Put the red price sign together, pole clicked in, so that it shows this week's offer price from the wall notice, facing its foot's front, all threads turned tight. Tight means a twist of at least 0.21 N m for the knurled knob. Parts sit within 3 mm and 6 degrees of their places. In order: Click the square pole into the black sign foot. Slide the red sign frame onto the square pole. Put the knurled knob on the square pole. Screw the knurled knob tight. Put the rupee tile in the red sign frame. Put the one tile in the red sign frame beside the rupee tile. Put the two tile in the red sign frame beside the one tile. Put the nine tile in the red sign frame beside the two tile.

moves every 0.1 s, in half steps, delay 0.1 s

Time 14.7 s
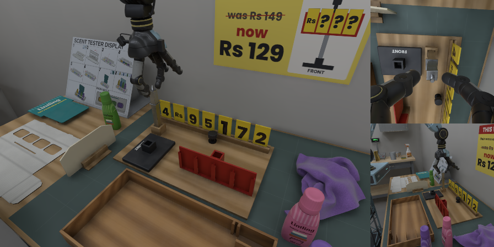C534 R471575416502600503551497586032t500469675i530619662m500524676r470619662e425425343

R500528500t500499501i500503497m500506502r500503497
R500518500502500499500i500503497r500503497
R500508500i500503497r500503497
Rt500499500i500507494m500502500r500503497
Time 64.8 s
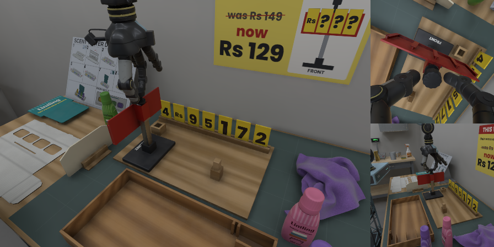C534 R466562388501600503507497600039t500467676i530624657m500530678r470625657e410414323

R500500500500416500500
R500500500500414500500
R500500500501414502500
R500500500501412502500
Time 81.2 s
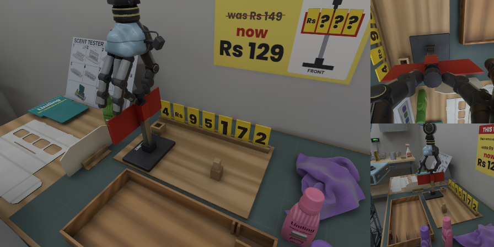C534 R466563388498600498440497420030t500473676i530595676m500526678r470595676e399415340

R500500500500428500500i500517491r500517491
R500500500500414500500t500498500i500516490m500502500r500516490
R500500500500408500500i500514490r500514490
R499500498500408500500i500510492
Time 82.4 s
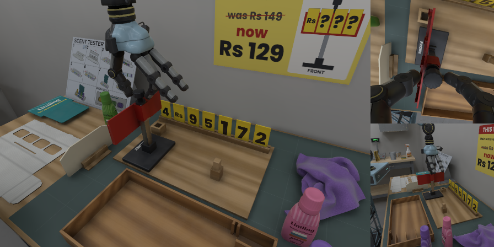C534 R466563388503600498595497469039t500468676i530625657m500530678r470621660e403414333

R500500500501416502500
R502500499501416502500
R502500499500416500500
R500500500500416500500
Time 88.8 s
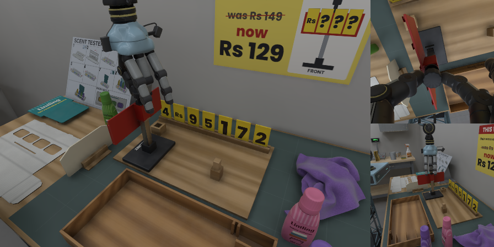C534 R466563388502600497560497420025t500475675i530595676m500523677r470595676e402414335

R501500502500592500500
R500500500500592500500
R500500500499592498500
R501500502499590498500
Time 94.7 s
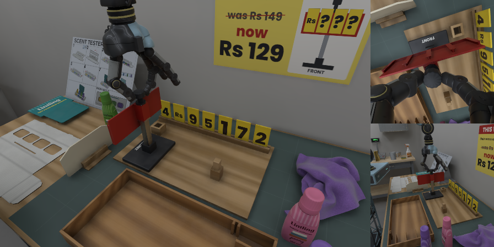C534 R466563388503600501582497557025t500475675i530608670m500523677r470608670e407414328

R500506500499584498500i500495503r500492504
R500506500499586498500i500499500r500495502e496502511
R500506500500576500500i500498501r500497501
R500504500500558500500i500498501r500496502
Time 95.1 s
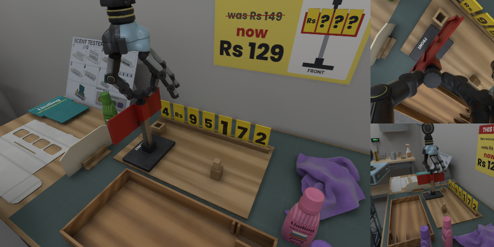C534 R466563388503600500600497499024t500475675i530604672m500523677r470599674e405414330

R500506500500546500500i500496502r500496502
R500506500500542500500
R500506500498540501500
R502506499498540501500i500497501
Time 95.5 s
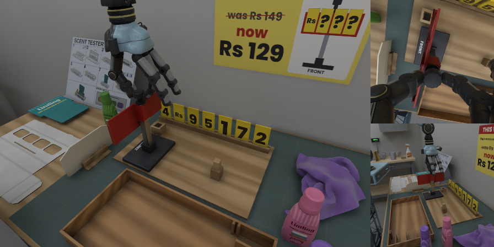C534 R466563388503600499593497464024t500475675i530600674m500523677r470595676e404414332

R500506500499542498500
R500506500499542498500
R500506500500540500500i500497501
R502506499500540500500
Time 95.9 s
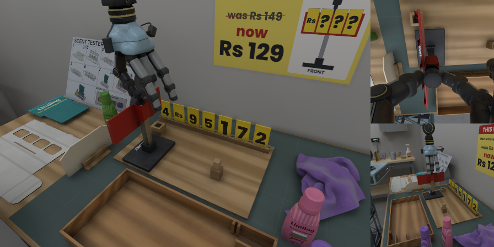C534 R466563388502600498578497438024t500476675i530597675m500523677r470595676e403414334

R500506500500542500500
R500506500498542501500
R502506499498542501500
R502506499500542500500
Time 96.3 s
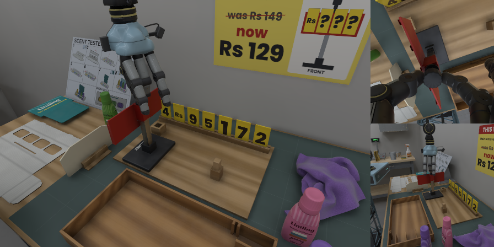C534 R466563388501600497556497417024t500476675i530595676m500523677r470595676e402415335

R500504500500542500500
R500506500500542500500
R500506500499536498500
R500504500499526498500
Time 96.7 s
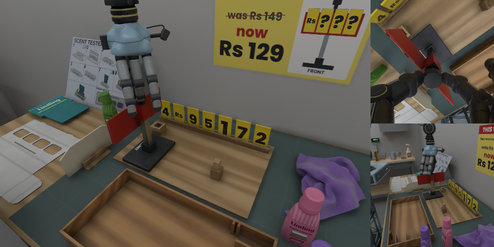C534 R466564388500600497529497404024t500476675i530595676m500523677r470595676e402415337

R500500500500496500500
hold
hold
hold
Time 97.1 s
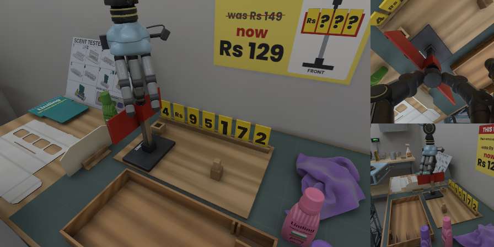C534 R466563388501600497528497404024t500476675i530595676m500523678r470595676e401415337

hold
Rt500501498i500494502m500490496r500496501
Rt500488500i500496501m500507500r500497501
Rt500488499i500495502m500506499r500496501
Rt500488499i500495501m500506499r500496501
Rt500495500i500495501m500507500
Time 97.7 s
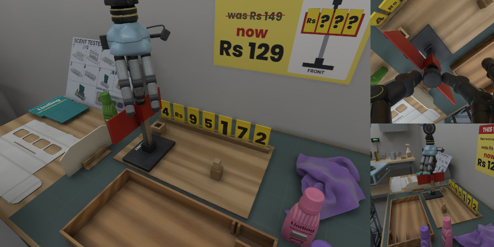C534 R466564388501600497528497404036t500468675i530590677m500527677r470592677e401415337

Rt500500501i500496501m500504501r500496501
Ri500496501r500496501
Rt500502501i500496501r500496501
Ri500496500r500496500
Ri500497500r500497500
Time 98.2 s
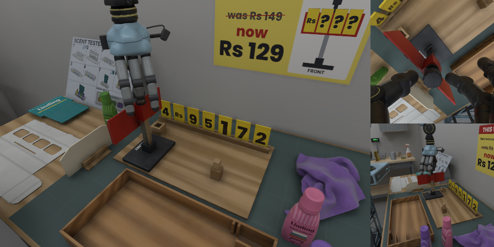C534 R466564388501600497528497404045t500465675i530582679m500533678r470584679e401415337

Ri500497500r500496500
Ri500496500r500495500
R500498500i500496500
R500482500i500496500r500495500
R500464500i500495500r500495500
R500446500500496500500i500495500r500495500
R503436503500488500500i500495500r500495500
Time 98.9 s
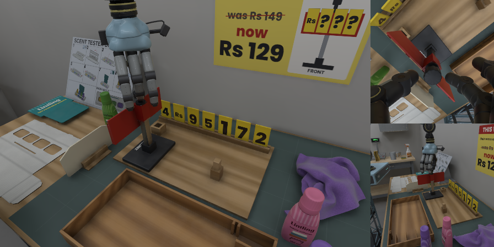C534 R466560388501600497528497404045t500464676i530574679m500533678r470575679e399414335

R510444515500466500500i500496500r500495500
R518460527500444497500i500496500r500495500
R526478536500434497500i500496499r500495500
R530486540502432496500i500496499r500495499
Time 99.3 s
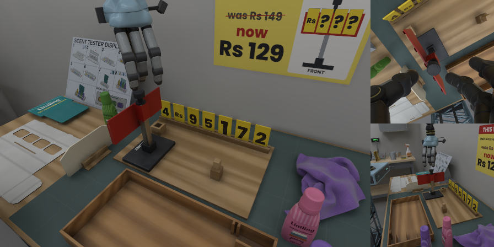C534 R468548391503600498550497413045t500464676i530569679m500533678r470569679e396412330

R530492540502432496500i500496499r500496499
R529496543502432496500i500497500r500497499
R531502542505432496500
R531506542506430498500r500499500
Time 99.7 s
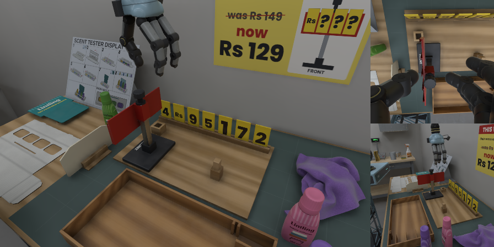C534 R475546400506600501586495448045t500464676i530564678m500533678r470563678e401414333

R530512540506432498500i500499500
R530518540506432498500
R527524537506432498500
R527526535504432499500
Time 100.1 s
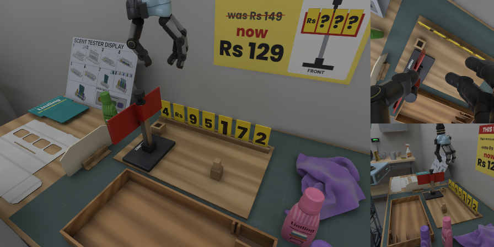C534 R481549409506600507600494497045t500464676i530563678m500533678r470563678e408416337

R525532532506432500500
R525536532506432500500
R522540526507432502500
R520544523507432502500
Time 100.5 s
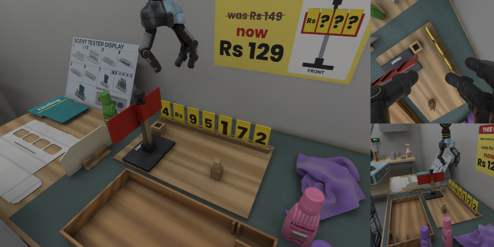C534 R486555416501599511588493546045t500464676i530563678m500533678r470563678e419421340

R517550520507434502500
R514556519506440500500
R514572519504464502500
R513588518501488502500
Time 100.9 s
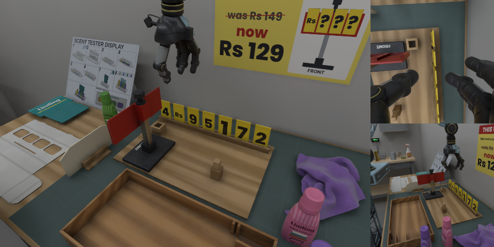C534 R490566421494599514557492582045t500465676i530563678m500533678r470563678e433429342

R509586511
R505568506
R501546502
R498532501502500499500
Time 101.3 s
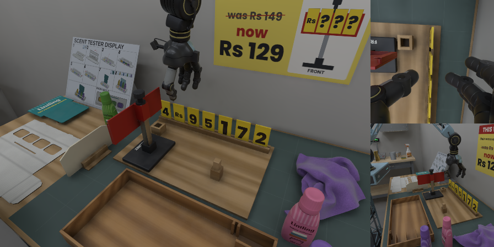C534 R492583424492599514552493585045t500465676i530563678m500533678r470563678e443438348

R498518501
R499506498
hold
hold
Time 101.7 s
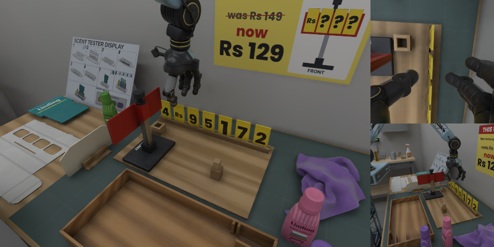C534 R492587424492599514552492585045t500465676i530563678m500533678r470563678e444440349

R500512500
R499526498
R499534498
R500532500
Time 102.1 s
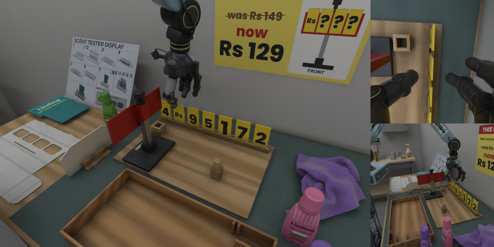C534 R492590424493599514552492585045t500465676i530563678m500533678r470563678e445441350

R498526501
R500518500
R499510498
hold
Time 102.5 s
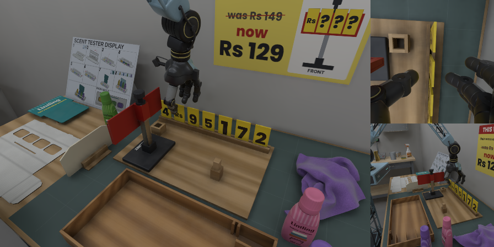C534 R492595424493599514552492585045t500465676i530563678m500533678r470563678e448444352

hold
hold
Rt500507502m500495501
Rt500508502m500492499
Rt500509501m500491499
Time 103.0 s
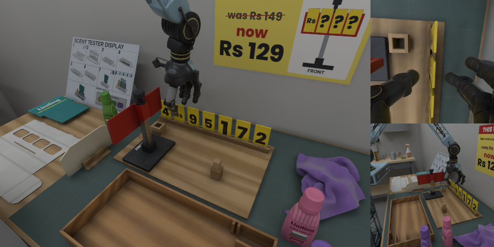C534 R492596424493599514552492585040t500467677i530563678m500530678r470563678e448444352

Rt500512499m500491498
Rt500512499m500492499
Rt500512499m500492499
Rt500511498m500492499
